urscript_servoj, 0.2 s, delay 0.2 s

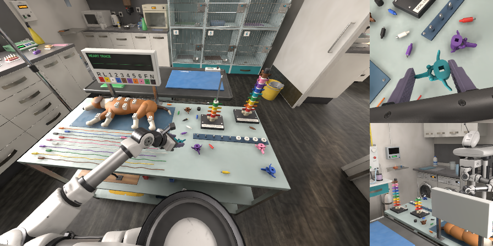R joints -104 81 97 136 91 48 15, 623 83 76, 51 -49 -71, -69 -73 1, 60. Torso joints 635. Base. Camera 250 8 607, 69 7 -72, 10 -100 0
servoj([-1.8185, 1.4081, 1.6985, 2.3692, 1.5813, 0.8431, 0.2678])
rq_move(117)
set_torso([0.635])
set_base([0.000, 0.000, 0.0000])

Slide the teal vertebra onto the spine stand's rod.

servoj([-1.5606, 1.5009, 1.4586, 2.2395, 1.3144, 0.9805, 0.3469])
rq_move(140)
set_base([0.000, 0.000, -0.0003])
